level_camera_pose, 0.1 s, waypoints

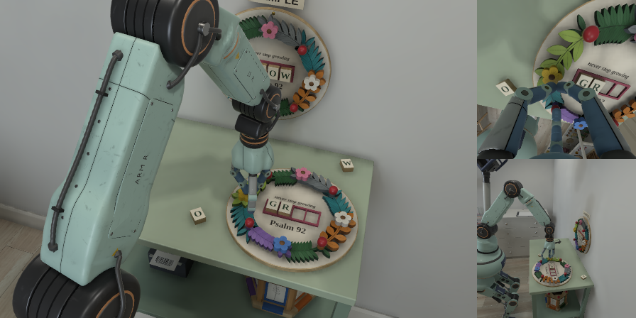R 55 746 722, 0 100 0, 87 0 -48, 31, tips 0 -8 147, 7 4 147, -47 27 147. Base. Camera 812, 3 67 74, 100 -4 0
R514686430500600500587500452031t500500500i500500500m500500500 B500500500

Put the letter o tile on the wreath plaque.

R493688429500600500598500479031t500501500i499499500m499500500
